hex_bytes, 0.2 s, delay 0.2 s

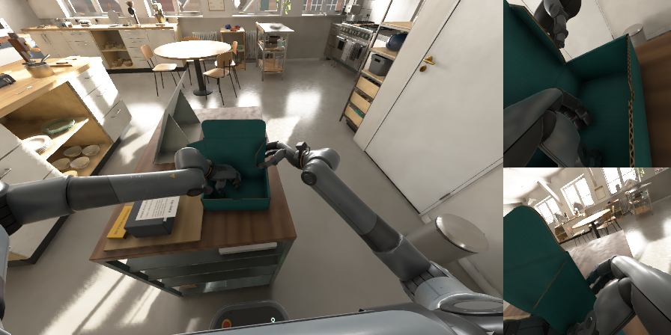R 34 422 452, -88 47 -1, 0 1 100, 59, tips 17 7 123, 27 82 125, 6 83 125, -16 83 121. L -86 533 392, 0 100 0, -79 0 -61, 39, tips 17 -19 123, 26 -73 124, 6 -76 124, -15 -77 121. Base. Camera 1411, 0 72 69, 100 0 0

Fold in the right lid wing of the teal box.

8178108128008008007268008008008007E68008007E68008007E68008008008008008008008E4800800800800800800800800800800800800800800800
